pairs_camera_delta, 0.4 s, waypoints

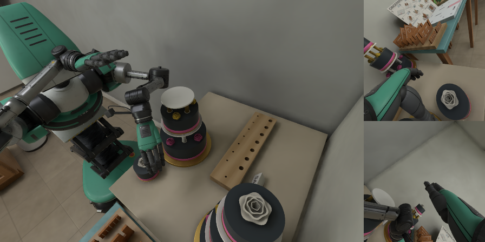R -200 -123 560, 67 74 7, 57 -44 -70, 29, tips 56 104 74, 27 143 96, 4 153 102, -18 145 97, -40 120 88. L -115 128 655, 11 70 71, -23 -68 70, 96, tips 15 18 120, 21 -111 121, 4 -112 122, -12 -112 119, -28 -107 100. Base. Camera 678, -11 -69 -71

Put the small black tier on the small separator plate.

R: position x=-1 y=+0 z=+0 grip=-1 thumb thumb_x=+0 thumb_y=+0 thumb_z=-1 middle middle_x=+0 middle_y=+0 middle_z=+0 ring ring_x=+0 ring_y=+0 ring_z=+0 little little_x=-1 little_y=+2 little_z=-3 | L: position x=-37 y=+24 z=+54 rotation rx=+0.9 ry=+4.2 rz=+5.1 thumb thumb_x=+0 thumb_y=-1 thumb_z=-1 index index_x=+0 index_y=+0 index_z=+0 ring ring_x=+0 ring_y=+0 ring_z=+0 little little_x=-1 little_y=-3 little_z=-2 | base forward=+0 left=+0 turn_left=+0.0
